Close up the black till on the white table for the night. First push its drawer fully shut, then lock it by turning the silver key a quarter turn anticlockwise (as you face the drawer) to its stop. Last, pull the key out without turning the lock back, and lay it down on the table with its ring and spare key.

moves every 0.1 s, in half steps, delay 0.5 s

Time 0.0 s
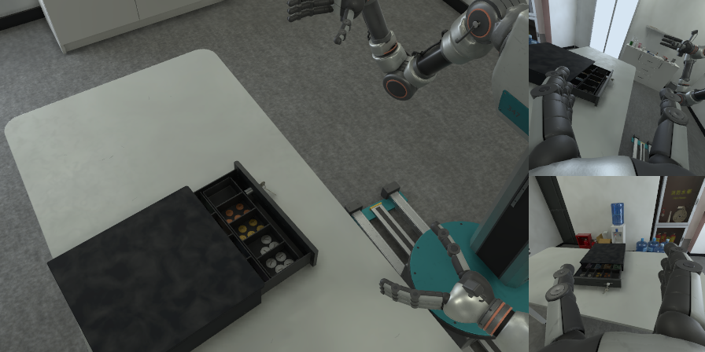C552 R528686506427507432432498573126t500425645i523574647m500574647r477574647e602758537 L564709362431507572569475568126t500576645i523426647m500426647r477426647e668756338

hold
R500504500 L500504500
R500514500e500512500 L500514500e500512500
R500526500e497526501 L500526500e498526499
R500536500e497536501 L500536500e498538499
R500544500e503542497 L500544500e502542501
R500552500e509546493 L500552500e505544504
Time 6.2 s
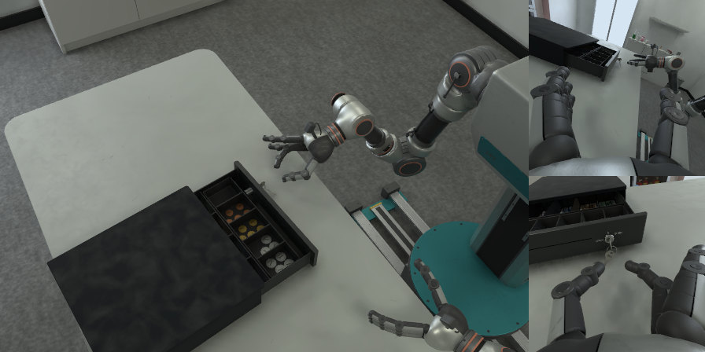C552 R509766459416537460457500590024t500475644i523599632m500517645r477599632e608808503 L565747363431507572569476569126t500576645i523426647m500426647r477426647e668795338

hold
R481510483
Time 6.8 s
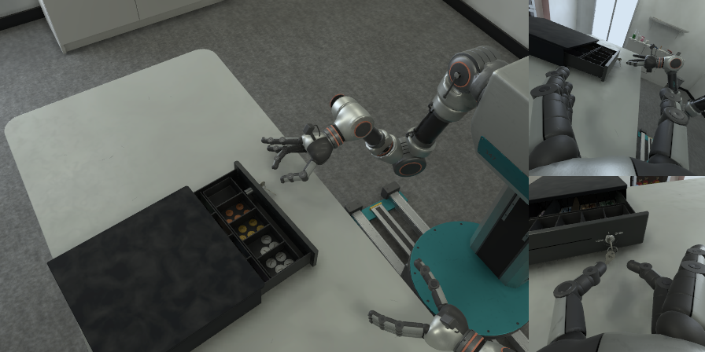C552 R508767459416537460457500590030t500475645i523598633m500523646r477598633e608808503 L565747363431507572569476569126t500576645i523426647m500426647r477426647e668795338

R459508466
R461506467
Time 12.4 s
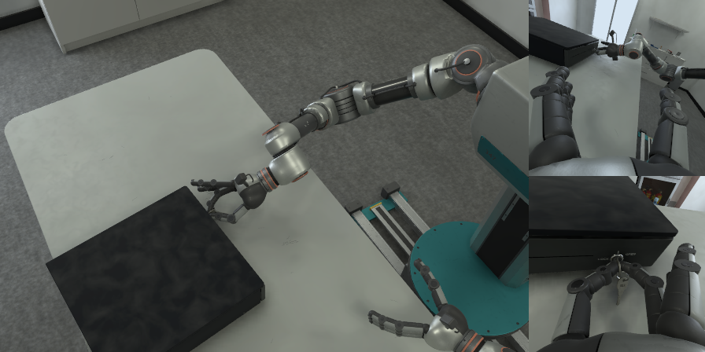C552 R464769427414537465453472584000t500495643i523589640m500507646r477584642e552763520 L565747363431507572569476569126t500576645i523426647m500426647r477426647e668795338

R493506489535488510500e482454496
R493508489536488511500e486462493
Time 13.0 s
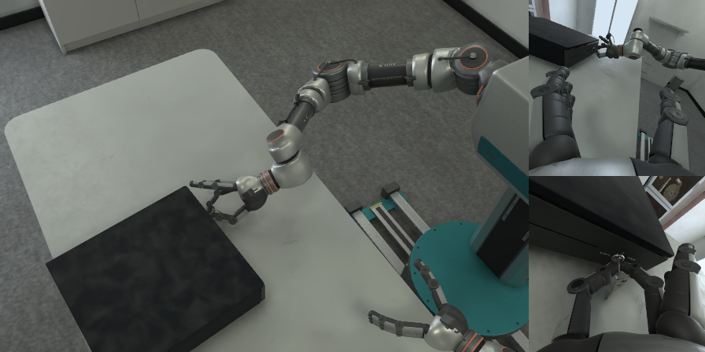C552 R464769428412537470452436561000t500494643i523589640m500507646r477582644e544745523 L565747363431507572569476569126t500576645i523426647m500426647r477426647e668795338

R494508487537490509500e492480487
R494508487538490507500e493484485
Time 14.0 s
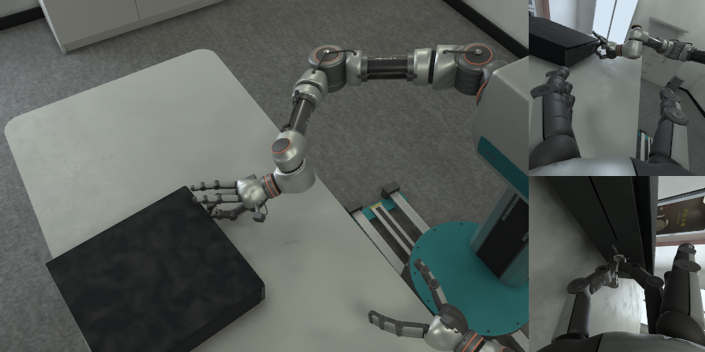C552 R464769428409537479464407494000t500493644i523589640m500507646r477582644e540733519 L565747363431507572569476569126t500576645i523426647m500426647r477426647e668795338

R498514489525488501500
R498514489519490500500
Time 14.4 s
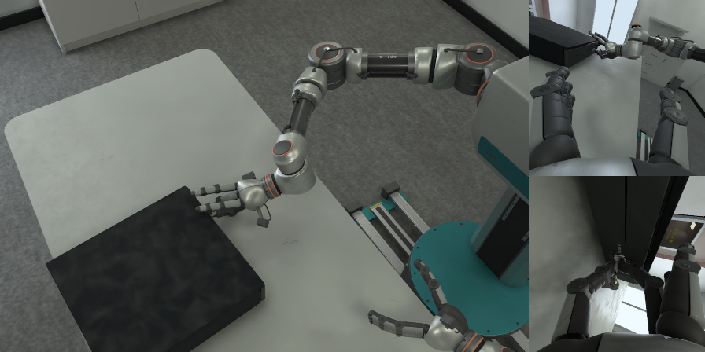C552 R464768428409536480471410468000t500492645i523589640m500507646r477582644e539729518 L565747363431507572569476569126t500576645i523426647m500426647r477426647e668795338

R500514489498502495500t500523487r500499500
R501514492490504492500
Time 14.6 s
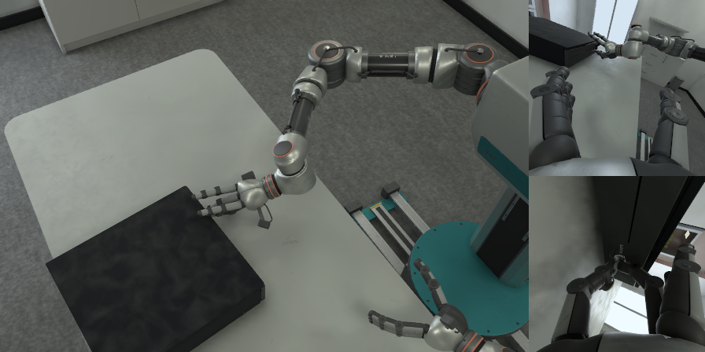C552 R464768428409536479474412461000t500492645i523589640m500507646r477582644e539728518 L565747363431507572569476569126t500576645i523426647m500426647r477426647e668795338

R506514496492504493500r500498501
R511514498496502494500r500497501
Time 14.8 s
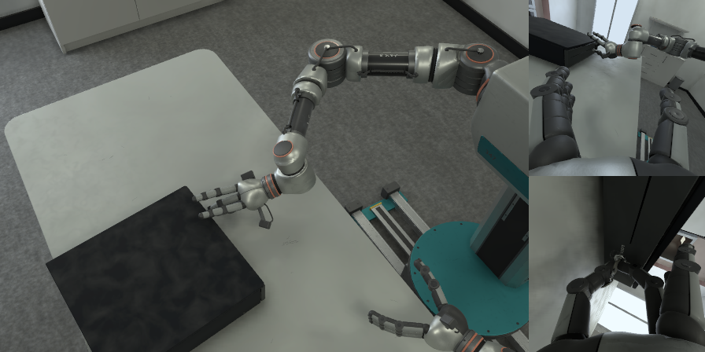C552 R464768428409536479475412459000t500492645i523589640m500507646r477582644e539727518 L565747363431507572569476569126t500576645i523426647m500426647r477426647e668795338

R516512502
R520512505
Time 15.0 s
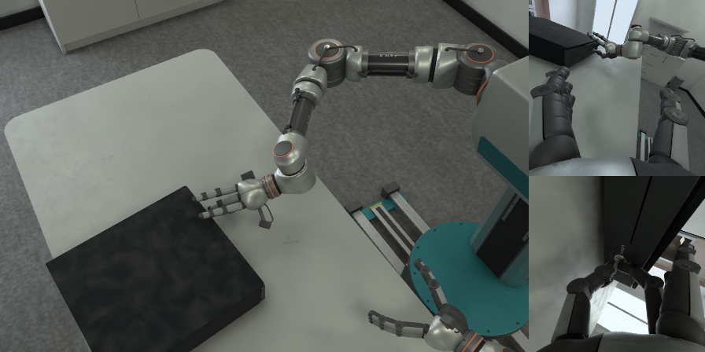C552 R464768428409536479474412461000t500492645i523589640m500507646r477581644e539728518 L565747363431507572569476569126t500576645i523426647m500426647r477426647e668795338

R523512508t500521487m500464476
R524512509
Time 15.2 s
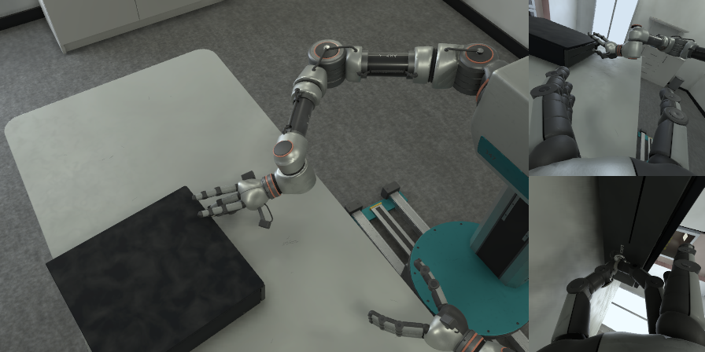C552 R464768428409536479472410465000t500493645i523589640m500508646r477581644e539728518 L565747363431507572569476569126t500576645i523426647m500426647r477426647e668795338

R522512510
R514510509
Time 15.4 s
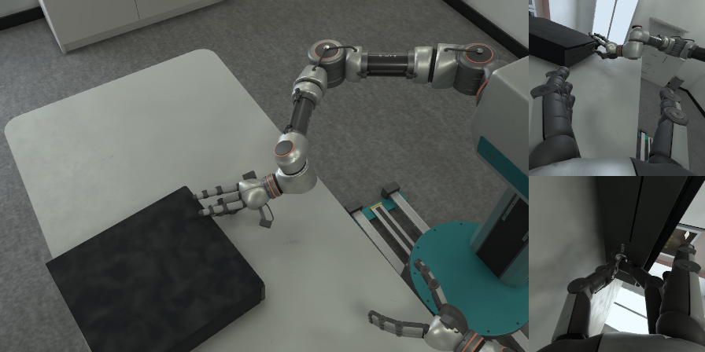C552 R466769429409536479472410467000t500493645i523589640m500509647r477578645e540729519 L565747363431507572569476569126t500576645i523426647m500426647r477426647e668795338

R511508506
R508508501
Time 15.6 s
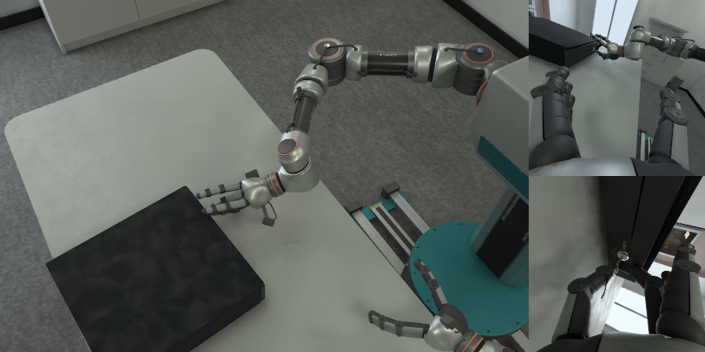C552 R468768430409536478472410467000t500494644i523589640m500509647r477578645e540729521 L565747363431507572569476569126t500576645i523426647m500426647r477426647e668795338

R503506499
Rt500519489m500466477
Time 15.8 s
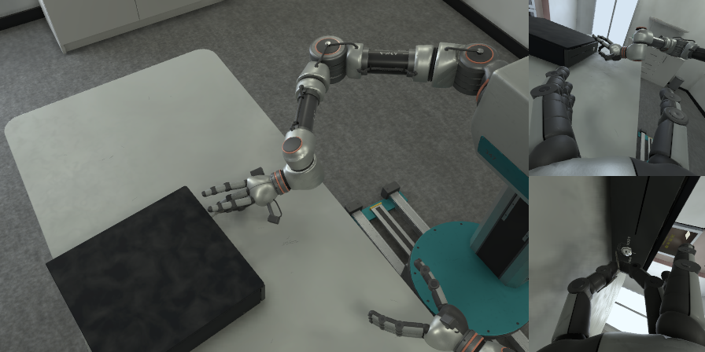C552 R472769433410537479471410466000t500495644i523589640m500508646r477578645e541729523 L565747363431507572569476569126t500576645i523426647m500426647r477426647e668795338

hold
hold
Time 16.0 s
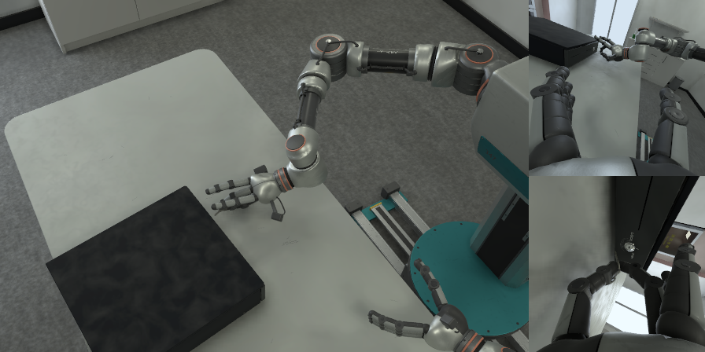C552 R473769433410537479471411466000t500495644i523589640m500508646r477578645e541728525 L565747363431507572569476569126t500576645i523426647m500426647r477426647e668795338

hold
R494508492
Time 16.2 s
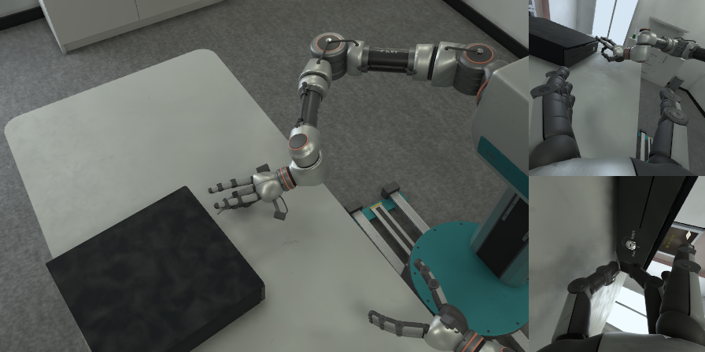C552 R474769434410537479471411466000t500495644i523589640m500508646r477578645e541728526 L565747363431507572569476569126t500576645i523426647m500426647r477426647e668795338

R494510492
hold
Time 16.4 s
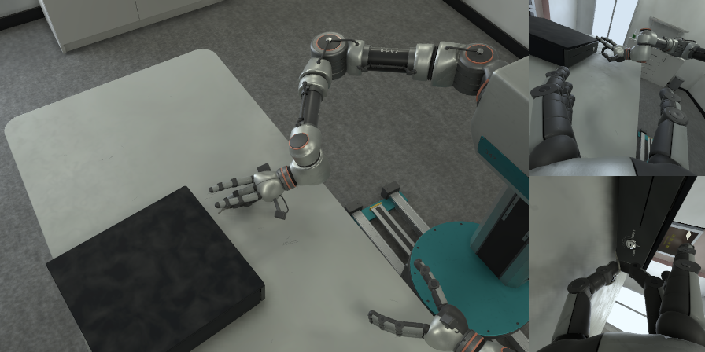C552 R474769434410537479471411466000t500495644i523589640m500508646r477578645e541728526 L565747363431507572569476569126t500576645i523426647m500426647r477426647e668795338

hold
hold
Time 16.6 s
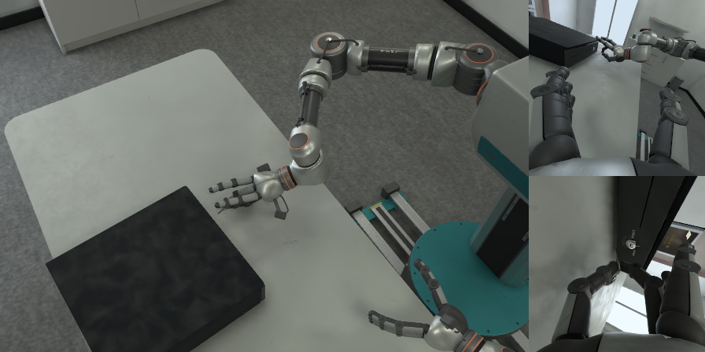C552 R474769434410537479471411466000t500495644i523589640m500508646r477578645e541728526 L565747363431507572569476569126t500576645i523426647m500426647r477426647e668795338

hold
hold
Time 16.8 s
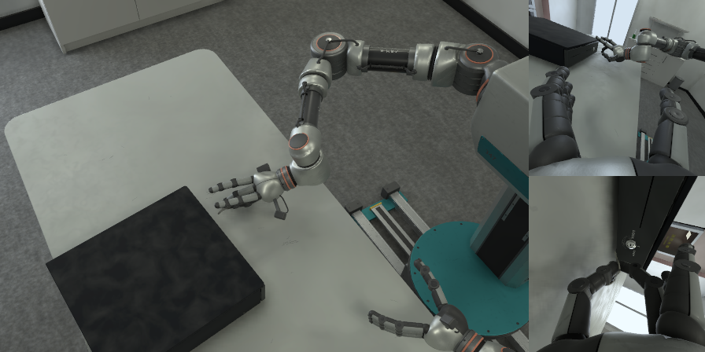C552 R474769434410537479471411466000t500495644i523589640m500508646r477578645e541728526 L565747363431507572569476569126t500576645i523426647m500426647r477426647e668795338

R496504494495504496500
R495502496490510492500
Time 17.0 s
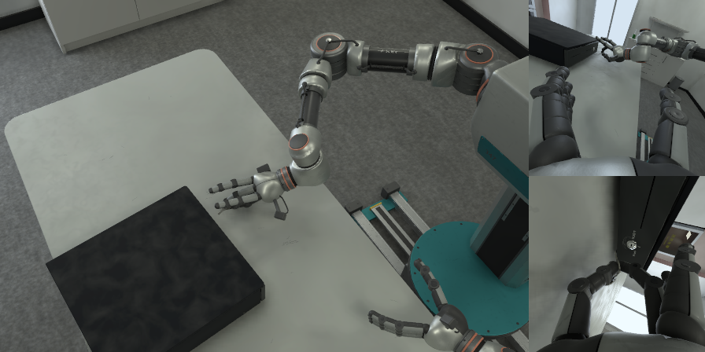C552 R474769434410537479471411466000t500495644i523589640m500508646r477578645e541728526 L565747363431507572569476569126t500576645i523426647m500426647r477426647e668795338

R496500499488516487500
R496498499483518483500
R496498499479520482500
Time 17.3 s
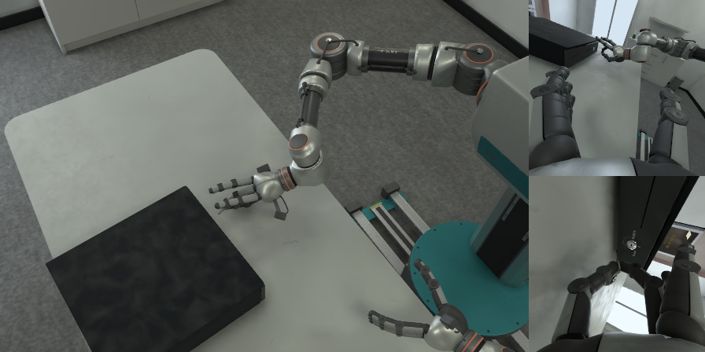C552 R474769434410537479471411466000t500495644i523589640m500508646r477578645e541728526 L565747363431507572569476569126t500576645i523426647m500426647r477426647e668795338

R494498498478522484500t500518490m500465476
R497498497478522484500
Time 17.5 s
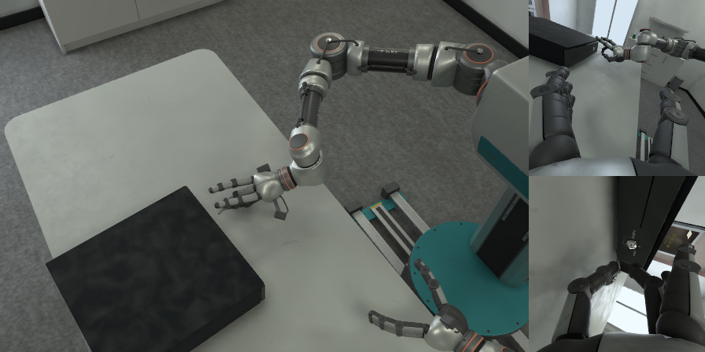C552 R474769434410538480469410469000t500495644i523589640m500508646r477578645e541729526 L565747363431507572569476569126t500576645i523426647m500426647r477426647e668795338

R497498497479520482500
R496498499479520482500
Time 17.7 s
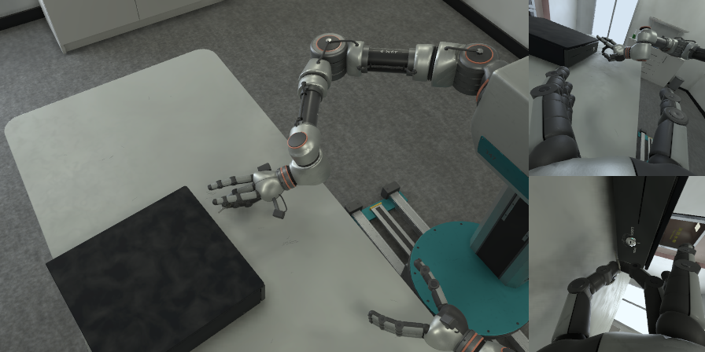C552 R474768435411543484460411480000t500495644i523589640m500508646r477578645e541728525 L565747363431507572569476569126t500576645i523426647m500426647r477426647e668795338

R496500501479522482500
R496500501479522482500
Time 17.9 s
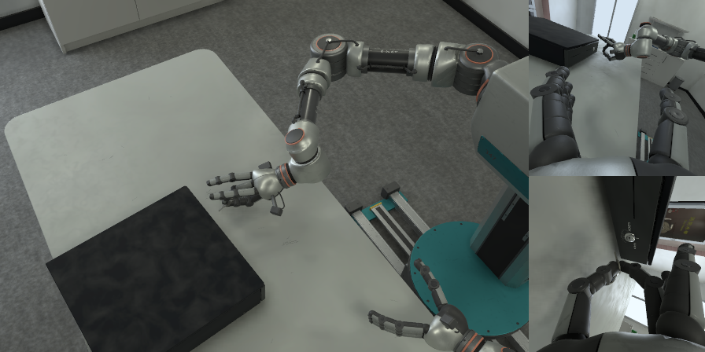C552 R474767436413547487453412492000t500495644i523589640m500508646r477578645e541729524 L565747363431507572569476569126t500576645i523426647m500426647r477426647e668795338

R494500498479520482500
R496502499479520482500
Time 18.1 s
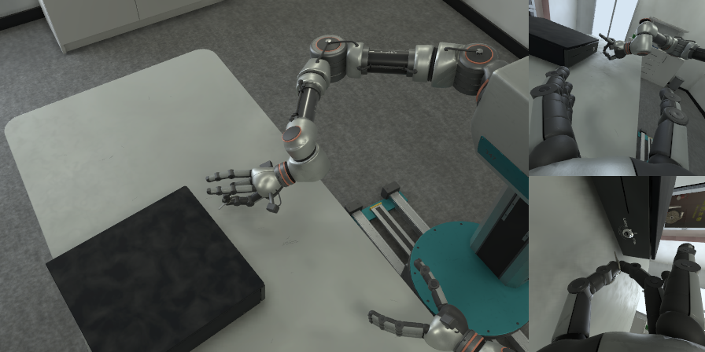C552 R475766436415551489449414501000t500495644i523589640m500507646r477578645e541729523 L565747363431507572569476569126t500576645i523426647m500426647r477426647e668795338

R496504501479522482500
R496504501478522484500
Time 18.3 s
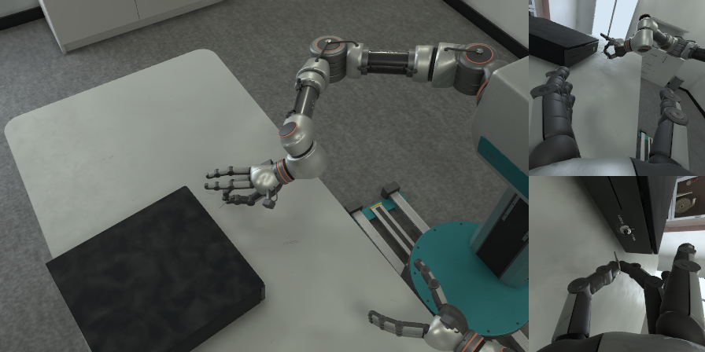C552 R475765437418557492443420515000t500495644i523589640m500507646r477578645e541729523 L565747363431507572569476569126t500576645i523426647m500426647r477426647e668795338

R496504501480520484500
R496506501482518485500
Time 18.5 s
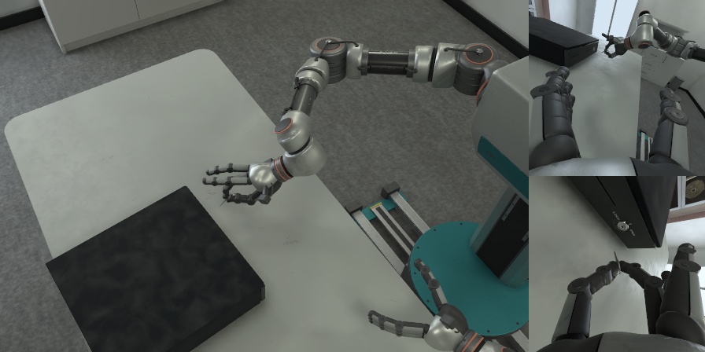C552 R475765438421560493440424524000t500495644i523589640m500507646r477578645e540729522 L565747363431507572569476569126t500576645i523426647m500426647r477426647e668795338

R494508498484516486500
R496510499484516486500
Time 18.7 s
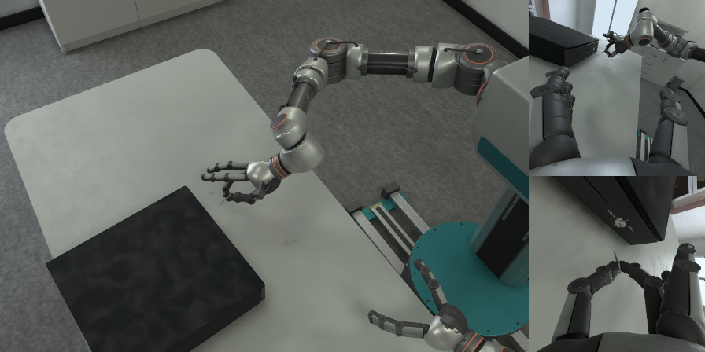C552 R475765439424565493437431535000t500495644i523589640m500507646r477578645e540729522 L565747363431507572569476569126t500576645i523426647m500426647r477426647e668795338

R496512499481518483500
R496514501481520483500
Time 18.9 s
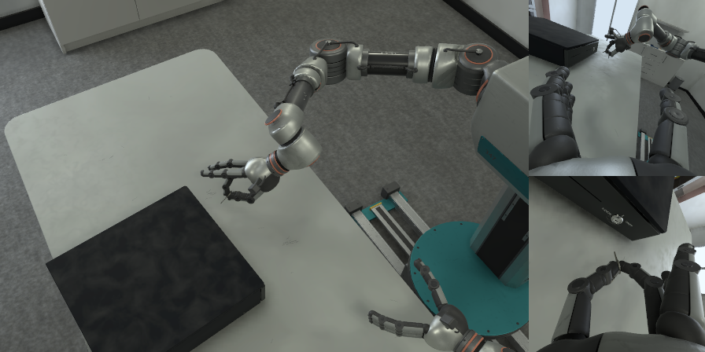C552 R476764439428569494437438547000t500495644i523589640m500507646r477578645e540730522 L565747363431507572569476569126t500576645i523426647m500426647r477426647e668795338

R496514499482520485500
R496518499485516488500
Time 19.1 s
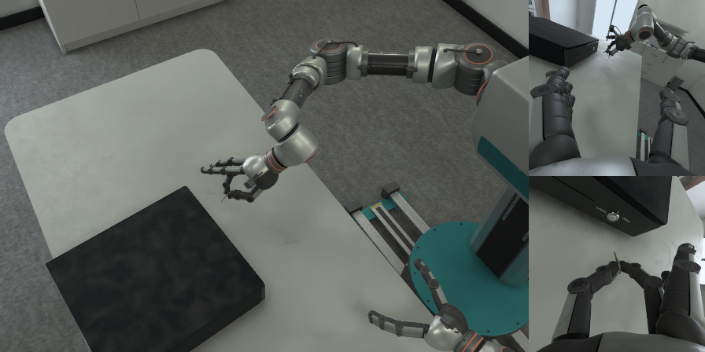C552 R476764440432573493437447557000t500495644i523589640m500507646r477578645e541730522 L565747363431507572569476569126t500576645i523426647m500426647r477426647e668795338

R498524499489510490500
R498530499492508493500
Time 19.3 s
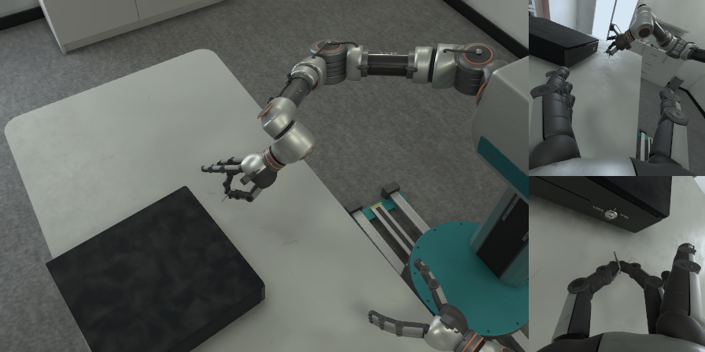C552 R476765441435576492438453563000t500495644i523589640m500507646r477578645e541731522 L565747363431507572569476569126t500576645i523426647m500426647r477426647e668795338

R498534499494506494500
R497534497494506494500
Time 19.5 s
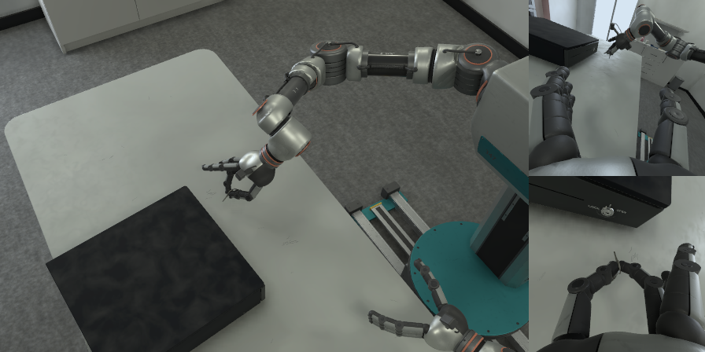C552 R476766442439579491441462571000t500495644i523589640m500507646r477578645e541732523 L565747363431507572569476569126t500576645i523426647m500426647r477426647e668795338

R497530497495506496500
R498522495499502497500t500517490m500465475
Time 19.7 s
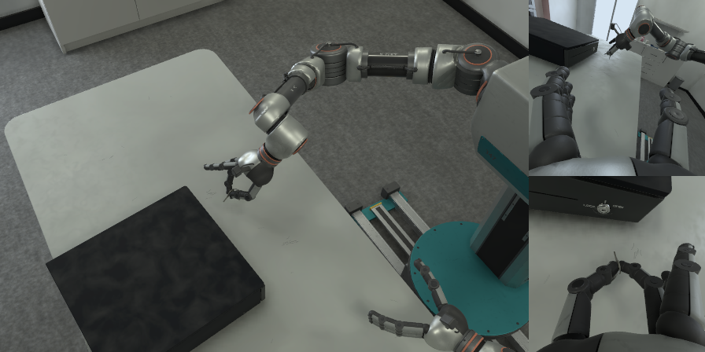C552 R477767442442581490443469576000t500495644i523589640m500507646r477578645e541733524 L565747363431507572569476569126t500576645i523426647m500426647r477426647e668795338

hold
hold
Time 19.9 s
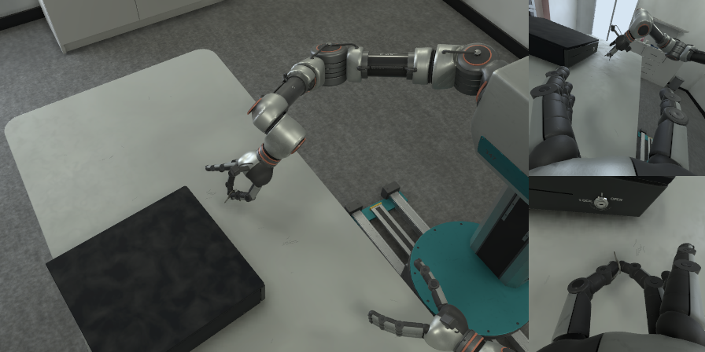C552 R477771443444582488445474579000t500495644i523589640m500508646r477578645e542734524 L565747363431507572569476569126t500576645i523426647m500426647r477426647e668795338

hold
hold
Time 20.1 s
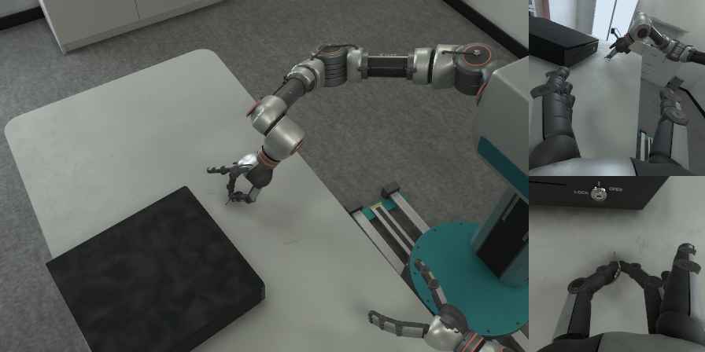C552 R477773443445583488446477581000t500495644i523589640m500508646r477578645e542736525 L565747363431507572569476569126t500576645i523426647m500426647r477426647e668795338

R494506494t500513493i500499500m500474484
R494504494t500504498i500499500m500492496
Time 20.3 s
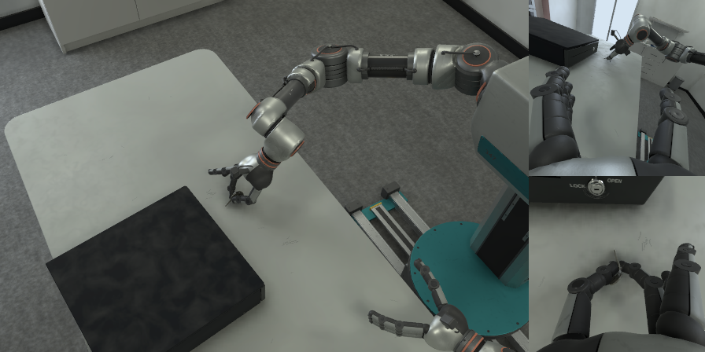C552 R478774443445583487446477581000t500495644i523589640m500507646r477578645e542736525 L565747363431507572569476569126t500576645i523426647m500426647r477426647e668795338

Rt500499500i500501500m500501500
Rt500499500m500501500
